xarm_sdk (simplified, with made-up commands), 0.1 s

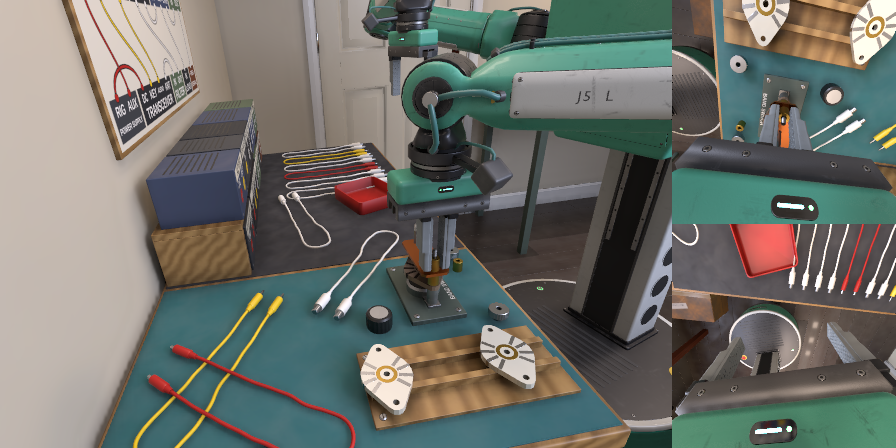R 444 -232 219, 0 0 -100, 0 -100 0, 110. L 676 152 82, 0 1 -100, 96 -29 -1, 13. Base. Camera 956 490 359, -35 -82 -46, -90 43 -7
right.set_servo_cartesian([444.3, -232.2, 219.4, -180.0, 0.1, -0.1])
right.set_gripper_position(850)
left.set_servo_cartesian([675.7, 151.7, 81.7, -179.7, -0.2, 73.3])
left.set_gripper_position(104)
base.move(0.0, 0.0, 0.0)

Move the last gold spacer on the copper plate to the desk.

right.set_servo_cartesian([444.5, -232.2, 219.3, -180.0, 0.2, -0.1])
left.set_servo_cartesian([675.8, 151.5, 83.3, -179.7, -0.2, 73.3])
left.set_gripper_position(50)
base.move(-0.2, 0.2, 0.0)
